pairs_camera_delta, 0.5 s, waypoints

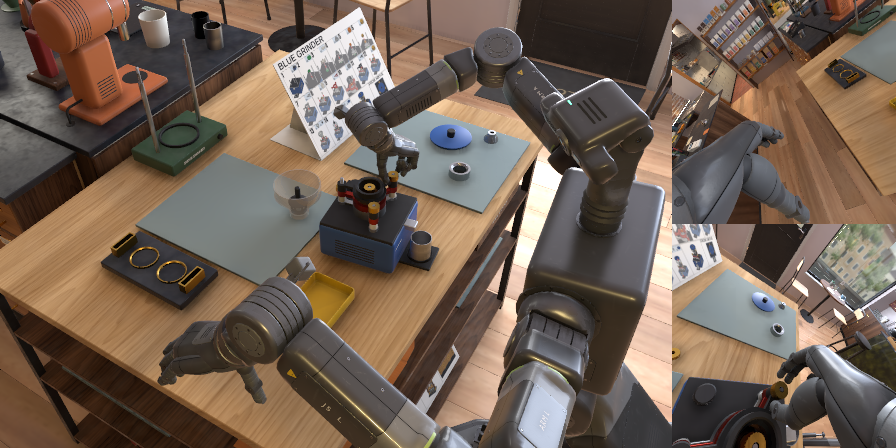R 135 -117 1534, 2 73 68, 75 -46 47, 33, tips 15 23 124, 24 71 126, 6 71 125, -10 40 66, -21 39 59. L -152 205 865, 2 73 68, 90 29 -34, 96, tips 15 12 123, 21 -106 124, 4 -106 125, -13 -107 122, -28 -104 102. Base. Camera 1142, -2 -73 -68

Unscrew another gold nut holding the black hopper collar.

R: position x=+0 y=+0 z=+0 rotation rx=+0.0 ry=-0.9 rz=-0.8 grip=-29 thumb thumb_x=+1 thumb_y=+14 thumb_z=-3 index index_x=-1 index_y=-11 index_z=-2 middle middle_x=+0 middle_y=-10 middle_z=-2 ring ring_x=+0 ring_y=+0 ring_z=-2 little little_x=+1 little_y=+0 little_z=-1 | L: position x=+0 y=-1 z=+0 rotation rx=+0.1 ry=+0.3 rz=-0.3 | base forward=+0 left=+0 turn_left=+0.0
